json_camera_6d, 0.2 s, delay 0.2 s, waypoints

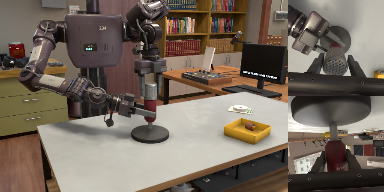R 29 60 986, 97 25 6, 1 -26 96, 46. L 24 -16 968, 0 96 26, 84 -14 52, 57. Base. Camera 1212, 0 -96 -26
{"right": {"position": [0.029, 0.060, 0.986], "rotation": [-0.256, 0.932, 0.256, 0.006, -0.264, 0.965], "gripper": 0.046}, "left": {"position": [0.024, -0.016, 0.968], "rotation": [-0.536, -0.219, 0.815, 0.844, -0.144, 0.516], "gripper": 0.057}, "base": [0.000, 0.000, 0.000]}

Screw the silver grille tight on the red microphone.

{"right": {"position": [0.030, 0.060, 0.986], "rotation": [-0.260, 0.931, 0.254, 0.012, -0.261, 0.965], "gripper": 0.038}, "left": {"position": [0.024, -0.016, 0.968], "rotation": [-0.808, -0.152, 0.569, 0.589, -0.216, 0.779], "gripper": 0.042}, "base": [0.001, 0.000, -0.001]}
